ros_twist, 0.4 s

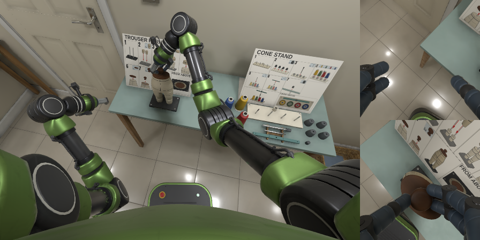R 643 97 1039, 26 25 -93, 69 -72 0, 20, tips 0 -19 145, 12 17 146, -12 20 146. L 471 379 990, 45 21 -87, 42 -91 -1, 82, tips 0 50 145, 12 -49 146, -12 -49 147. Base. Camera 97 2 1595, 46 0 -89, 1 -100 0

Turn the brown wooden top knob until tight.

right_twist: {linear: {x: -0.001, y: 0.004, z: -0.002}, angular: {x: -0.01, y: -0.01, z: -1.51}}
right_gripper: {position: 0.004}
right_thumb: {thumb_x: 0.000, thumb_y: 0.014, thumb_z: -0.006}
right_index: {index_x: 0.000, index_y: -0.011, index_z: -0.003}
right_middle: {middle_x: 0.000, middle_y: -0.010, middle_z: -0.003}
left_twist: {linear: {x: 0.000, y: 0.000, z: 0.000}, angular: {x: 0.00, y: 0.00, z: 0.00}}
left_gripper: {position: 0.082}
left_thumb: {thumb_x: 0.000, thumb_y: 0.000, thumb_z: 0.000}
left_index: {index_x: 0.000, index_y: 0.000, index_z: 0.000}
left_middle: {middle_x: 0.000, middle_y: 0.000, middle_z: 0.000}
cmd_vel: {linear: {x: 0.000, y: 0.000}, angular: {z: 0.000}}
